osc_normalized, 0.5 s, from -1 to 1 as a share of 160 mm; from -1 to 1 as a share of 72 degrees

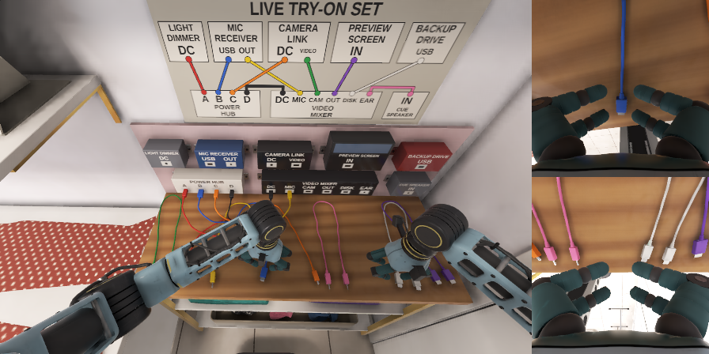R 335 -315 76, -1 0 -100, -1 -100 0, 24, tips 19 -20 109, 19 21 109, -19 20 109, -19 -21 109. L 381 1 20, -2 1 -100, -23 -97 -1, 28, tips 19 22 109, 19 -22 109, -19 -22 109, -19 23 109. Base. Head 0 49. Camera 131 -2 671, 66 0 -75, 0 -100 0

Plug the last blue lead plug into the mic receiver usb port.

[0.000, 0.002, 0.001, 0.000, 0.000, 0.000, 0.56, 0.000, 0.000, 0.000, 0.000, 0.000, 0.000, 0.000, 0.000, 0.000, 0.000, 0.000, 0.000, -0.016, -0.013, -0.100, 0.000, 0.000, 0.000, 0.50, 0.000, 0.000, 0.000, 0.000, 0.000, 0.000, 0.000, 0.000, 0.000, 0.000, 0.000, 0.000, 0.000, 0.000, 0.000, 0.000, 0.000]
